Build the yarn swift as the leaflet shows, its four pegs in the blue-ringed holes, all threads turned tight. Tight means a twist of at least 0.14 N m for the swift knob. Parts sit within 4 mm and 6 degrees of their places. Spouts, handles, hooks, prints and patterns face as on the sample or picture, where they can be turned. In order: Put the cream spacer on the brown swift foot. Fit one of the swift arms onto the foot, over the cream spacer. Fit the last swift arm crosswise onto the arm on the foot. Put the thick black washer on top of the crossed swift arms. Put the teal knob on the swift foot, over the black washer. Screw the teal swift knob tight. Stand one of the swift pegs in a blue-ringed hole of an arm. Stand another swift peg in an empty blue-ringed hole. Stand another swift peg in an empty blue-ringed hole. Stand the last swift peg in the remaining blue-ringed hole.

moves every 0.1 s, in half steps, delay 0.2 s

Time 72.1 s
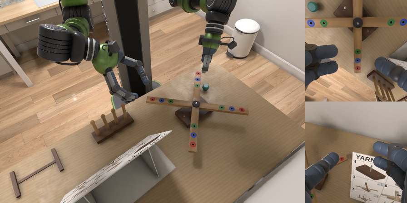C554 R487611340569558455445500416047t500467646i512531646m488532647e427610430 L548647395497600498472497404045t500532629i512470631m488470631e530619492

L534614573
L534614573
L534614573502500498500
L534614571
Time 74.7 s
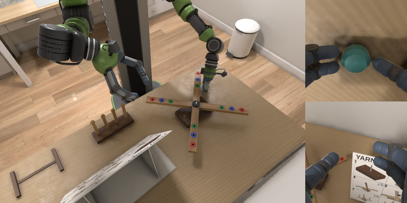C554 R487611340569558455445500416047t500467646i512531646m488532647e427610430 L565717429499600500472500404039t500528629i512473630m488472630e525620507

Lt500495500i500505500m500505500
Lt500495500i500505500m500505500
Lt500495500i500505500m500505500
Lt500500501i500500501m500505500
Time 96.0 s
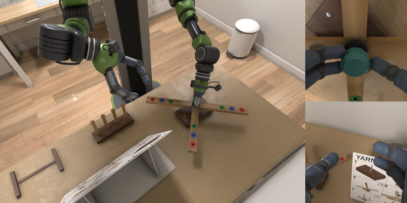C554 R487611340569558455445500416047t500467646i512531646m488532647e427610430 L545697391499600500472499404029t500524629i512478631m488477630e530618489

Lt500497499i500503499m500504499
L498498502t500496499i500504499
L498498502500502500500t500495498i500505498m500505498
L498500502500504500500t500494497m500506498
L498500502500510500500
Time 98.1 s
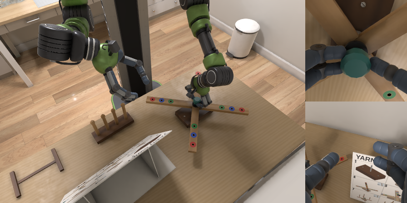C554 R487610340569557455445500416047t500467646i512531646m488532647e427610430 L545697391499600499454500589027t500523628i512480630m488479630e537600450

L502498498499642496500
L500498498497642496500
L500498498497644496500
L500498498497644496500
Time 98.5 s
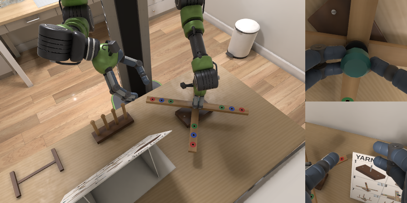C554 R487611340569558455445500416047t500467646i512531646m488532647e427610430 L545697391498600500533501595027t500523628i512480630m488479630e531603452

L500498498497644496500
L500498498497626496500t500496498i500503499m500503499
L500498498497596496500t500501500i500501500m500501500
L500498498498558498500t500501500i500498500m500499500
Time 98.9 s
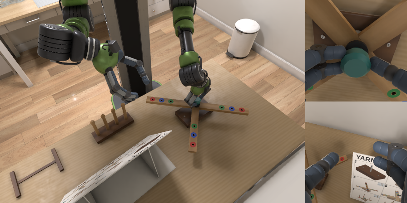C554 R487610340569558455445500416047t500467646i512531646m488532647e427610430 L545697391498600501591501541027t500523629i512480630m488479630e526611466

Lt500502500i500497500m500497500
L500498498498500498500t500503500i500496500m500495500
L500500500498480498500t500504500i500494500m500494500
L500500500498450500500t500504500
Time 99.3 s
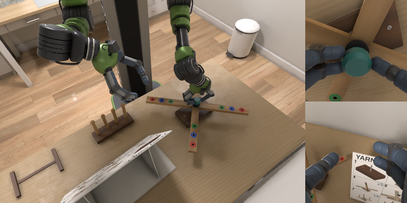C554 R486611340569557455445500416047t500467646i512531646m488532647e427610430 L545697391499600501600501508032t500526629i512478631m488477630e526613471

L500500502500412500500t500501500i500496500m500497500
L500498500500382500500
L500496502502366500500
L502496502502362500500
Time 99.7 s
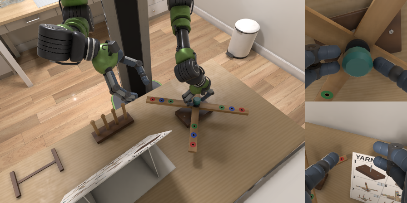C554 R486610340569557455445500416047t500467646i512531646m488532647e427610430 L545697391499600500592501540041t500530629i512472631m488472630e527609463

L503496504502360500500t500500501
L503496504502358500500
L501496506502358502500
L501496504500358502500
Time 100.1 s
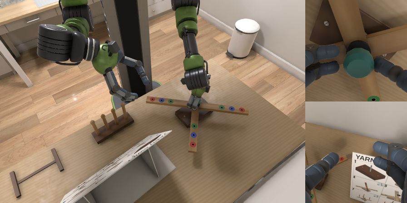C554 R487611340569558455445500416047t500467646i512531646m488532647e427611430 L545698390500600499535501594041t500529629i512471631m488472630e532601450

L501496504500360502500
L503496504500360502500
L501498504502360502500
L501498506502360502500
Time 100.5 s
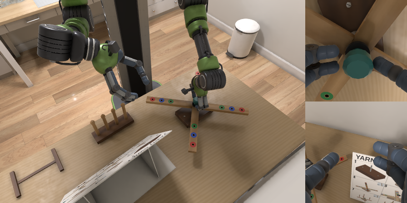C554 R487611340569557455445500416047t500467646i512531646m488532647e427611430 L545697390500600499455501589041t500529630i512471631m488472630e538601451

L499498504500360502500
L499498504500358500500
L499498504500358500500
L499498504500358502500
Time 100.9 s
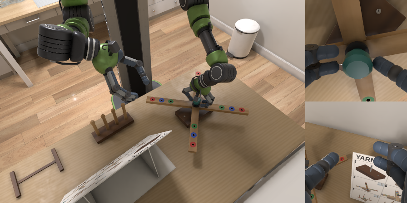C554 R487611340569558455445500416047t500467646i512531646m488532647e427611430 L546697390500600500404500528041t500529630i512471631m488472630e538609464

L499498504498360502500
L499498504498360500500t500495500i500505500m500508500
L499498504500360500500m500510500
L498498502498376500500t500495500i500505500m500505500
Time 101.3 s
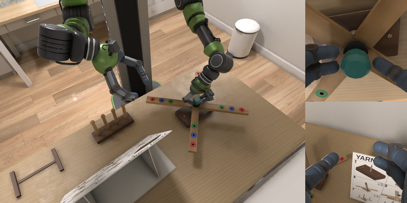C554 R487611340569558455445500416047t500467646i512531646m488532647e427610430 L546697391499600501414500449041t500529630i512472631m488472630e534616480

L498498500498408500500t500499500i500505500m500504500
L498498500498444498500i500505500m500500499
Lt500497498i500501499m500502499
L498498500498500498500t500494497i500502498m500504498
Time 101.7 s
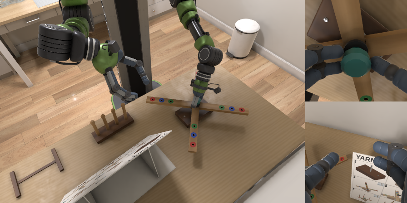C554 R486610340569557455445500416047t500467646i512531646m488532647e427610430 L545697391499600500465500406030t500525630i512478631m488478631e530618488

L498500500500520500500t500491496i500504498m500507498
L498498502500552500500t500494498i500503499m500506498
L500498502500588500500
L500498502500618500500
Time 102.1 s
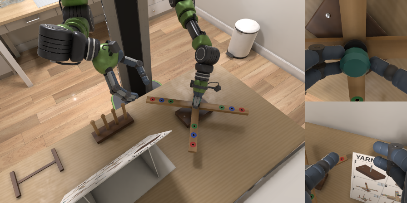C554 R487611340569558455445500416047t500467646i512531646m488532647e427610430 L545697391500600500465500406028t500523629i512478630m488478630e530618487

L500498502498634500500
L500498502498640500500i500504498
L500498500498642502500t500493497i500505498m500506498
L500498500500642502500m500507497
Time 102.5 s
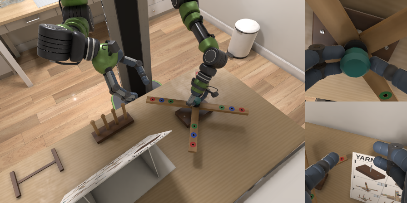C554 R486611340569557455445500416047t500467646i512531646m488532647e427610430 L545697391501600500415500447028t500523629i512478630m488479630e535615477

L500498500500642502500
L502498500500642500500
L502498500502642500500
L502496500502642498500
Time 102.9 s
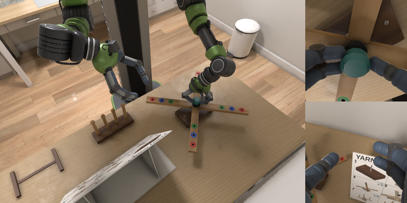C554 R487610340569557455445500416047t500467646i512531646m488532647e427610430 L545697391500600499404500527027t500523629i512479630m488479630e539607461

L500496500502642498500
L500496500500642498500
L500496500500642498500
L500496500500642498500
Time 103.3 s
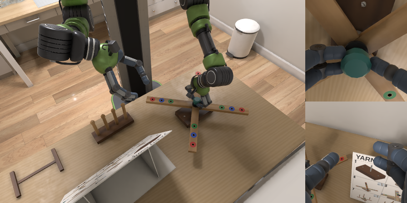C554 R487611340569558455445500416047t500467646i512531646m488532647e427610430 L545697391499600499454500589027t500524629i512480630m488480630e537600450

L500496500500642498500
L500498500499642496500
L500498498499642496500
L500496498497644496500
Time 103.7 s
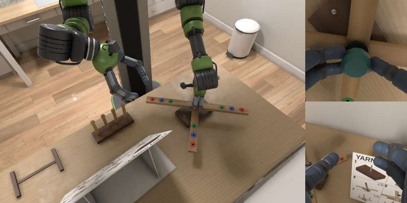C554 R487611340569558455445500416047t500467646i512531646m488532647e427611430 L545697391498600500533501595027t500524629i512480630m488480630e531603452

L500496498498644498500
L500496498497626496500t500496498i500502499m500503499
L500496498497596496500t500499500i500501500m500501500
L500496498497560496500t500501500i500498500m500499500
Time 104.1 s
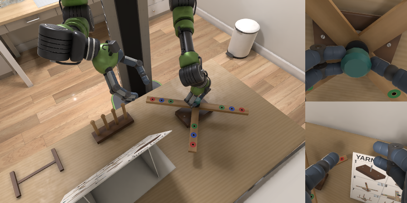C554 R487611340569558455445500416047t500467646i512531646m488532647e427610430 L545697391498600501591502541027t500524629i512480630m488480630e526611466

Lt500502500i500497500m500497500
Lt500504500i500496500m500496500
Lt500505500i500494500m500494500
Lm500495500
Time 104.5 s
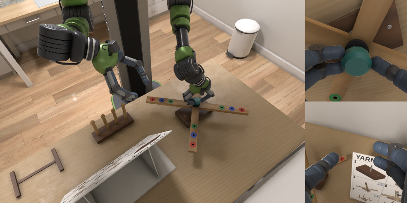C554 R486611340569557455445500416047t500467646i512531646m488532647e427610430 L545697390499600500600500507032t500526629i512477630m488478630e526613471

Lt500501500
Lm500498500
hold
hold
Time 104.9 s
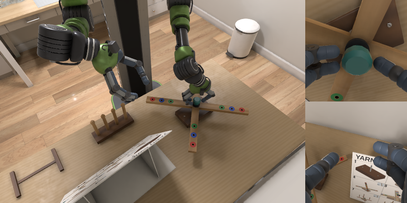C554 R486611340569557455445500416047t500467646i512531646m488532647e427610430 L545697390500600500600500507041t500530629i512472630m488472631e526613471

L500500502500498500500
L500500502500490500500
L500500502500476500500
L500500502500448500500
L500500502500412500500
L500498502500382500500
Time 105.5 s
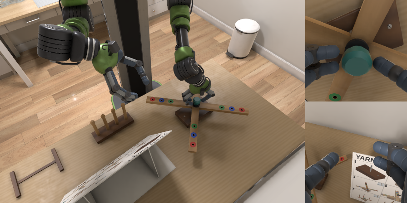C554 R487611340569557455445500416047t500467646i512531646m488532647e427610430 L545697391500600500599500515041t500530629i512472630m488472631e526612469

L500498502500366500500
L500496502502360500500
L500496502502360502500
L503496504502360502500
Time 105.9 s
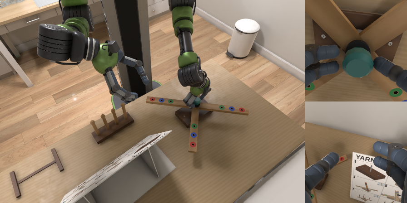C554 R486611340569558455445500416047t500467646i512531646m488532647e427610430 L545698390500600499569501573041t500530629i512472630m488472631e529605455

L503496506502360502500
L503496506502360500500
L501496504502358500500
L501496504500358500500
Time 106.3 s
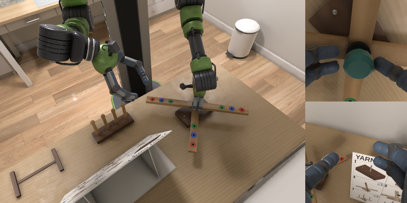C554 R487611340569557455445500416047t500467646i512531646m488532647e427611430 L545698390500600500494500600041t500530629i512472630m488472631e535598447

L501496504500358502500
L501496506500360502500
L499498504500360502500
L499498504500360502500
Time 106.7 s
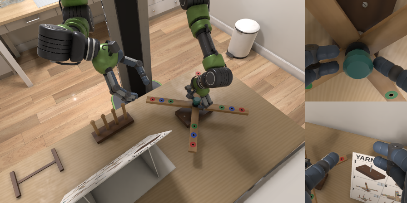C554 R487611340569558455445500416047t500467646i512531646m488532647e427611430 L545697390500600500423500564041t500530629i512472630m488472631e539604456

L499498504500360502500
L499498504498360500500
L499498504498358500500
L499498504498358500500t500492500i500508500m500505500
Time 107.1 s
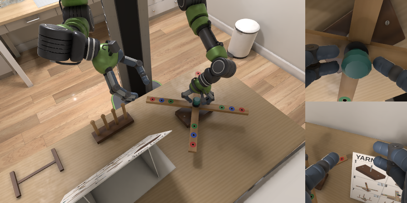C554 R487611340569558455445500416047t500467646i512531646m488532647e427611430 L545697390500600501401500487041t500530629i512472630m488472631e537613472

L499498504500358500500t500490500i500510500
L498498502498378500500t500495500i500505500m500505500
L498498500498408500500t500501500i500504500m500505500
L500500500498444500500i500500499m500505500
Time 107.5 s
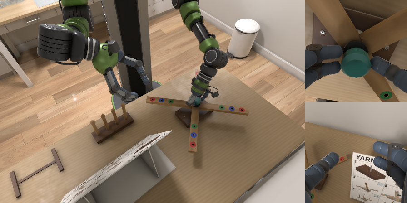C554 R487610340569557455445500416047t500467646i512531646m488532647e427610430 L545697391499600501442501419031t500524630i512478631m488476631e531618485

L500500500498472498500t500497498i500502499m500501499
L498500500500490498500t500492497i500504499m500502499
Lt500490496i500506498m500505498
Lt500493497i500505498m500505498
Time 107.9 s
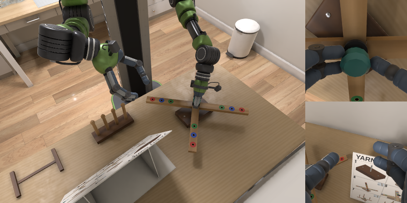C554 R487610340569558455445500416047t500467646i512531646m488532647e427610430 L545697391499600499472499404030t500525629i512478631m488477631e530618489

hold
L498498502500502500500t500493497i500507497m500507497
L498498502500514500500t500489495i500510496m500509496
L498498502500532500500t500489494m500510496
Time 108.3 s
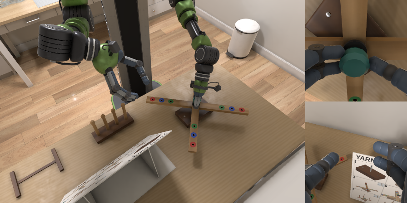C554 R487611340569558455445500416047t500467646i512531646m488532647e427610430 L545697390499600500472500404028t500523629i512478631m488477630e530618489

L501500504500568500500t500488494i500510496
L501500504500604498500t500490495i500509496m500508497
L500498502498630500500t500491496i500508497m500507498
L500498502498640500500t500490495m500508497
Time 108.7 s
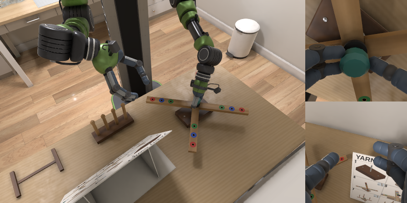C554 R486611340569557455445500416047t500467646i512531646m488532647e427610430 L545697391500600500443500418027t500522629i512479630m488478630e531617485

L500498502498642502500t500489495i500509496
L500498502500642502500t500488494i500510496m500509496
L502498502500642500500
L502498502500642500500
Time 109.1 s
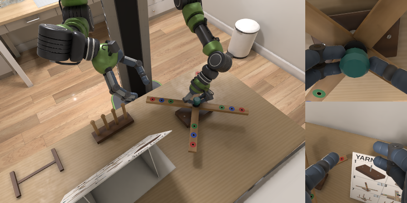C554 R486611340569557455445500416047t500467646i512531646m488532647e427610430 L545697391500600499401500484027t500522629i512479630m488478630e537613471

L502498500500642500500
L502498500502642500500
L502498500502642500500
L502498500502642500500
